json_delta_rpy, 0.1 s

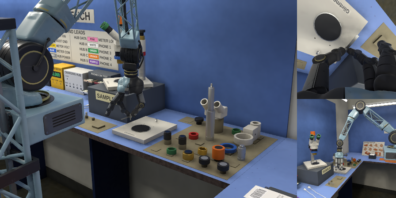R 670 106 79, 5 10 -99, -43 90 7, 4, tips 0 -15 175, 30 99 175, 0 12 177, -30 98 175. Base. Camera -526 -855 599, 78 56 -29, 58 -82 -2

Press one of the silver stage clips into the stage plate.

{"arm": {"position": {"x": 8.8, "y": -12.7, "z": -1.2}, "grip": 0.00}}
